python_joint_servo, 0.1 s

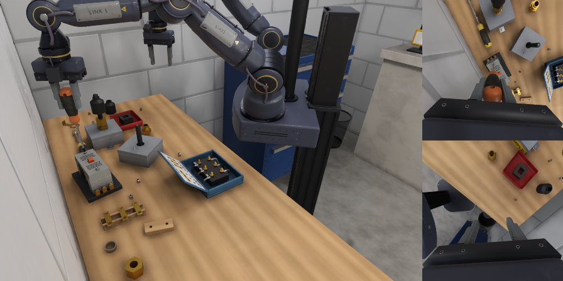R joints -8 46 37 81 -42 79 144, 481 0 1076, 0 0 -100, 100 0 0, 62. L joints 2 50 -51 42 20 88 70, 575 469 1096, 0 1 -100, -97 -25 0, 32. Torso joints 578. Base. Camera 68 1092 1425, 16 -83 -53, -98 -19 0
right.servo_j([-0.147, 0.803, 0.643, 1.410, -0.736, 1.376, 2.518])
right.gripper.move(0.062)
left.servo_j([0.043, 0.865, -0.892, 0.726, 0.352, 1.533, 1.215])
left.gripper.move(0.032)
torso.move(0.578)
base.move(0.000, 0.000, 0.000)

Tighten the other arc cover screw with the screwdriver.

right.servo_j([-0.147, 0.803, 0.643, 1.409, -0.736, 1.377, 2.518])
left.servo_j([0.058, 0.858, -0.839, 0.734, 0.320, 1.519, 0.721])
left.gripper.move(0.000)
